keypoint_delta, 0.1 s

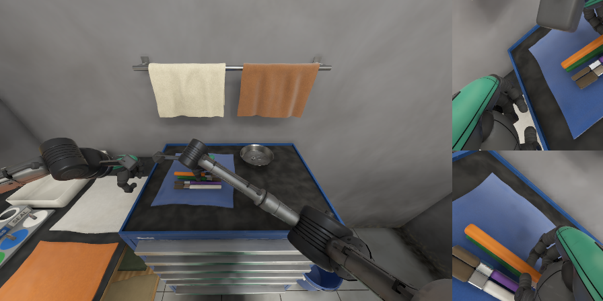R -98 434 401, 0 100 1, -1 -1 100, 3, tips 19 33 106, 18 58 107, 7 45 64, -10 42 58, -22 41 52. L -285 379 319, 0 100 1, -1 1 -100, 11, tips 17 -28 107, 18 -66 108, 6 -44 74, -10 -40 66, -22 -39 59. Base. Head 0 36. Camera 579, 0 61 79, 100 0 0

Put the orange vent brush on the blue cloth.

R500501501500501504500501495t500503499i500496498m500500500r500499500l500500500 Lt500500501i500499500m500500500r500500500l500500500 B500500500 E499500
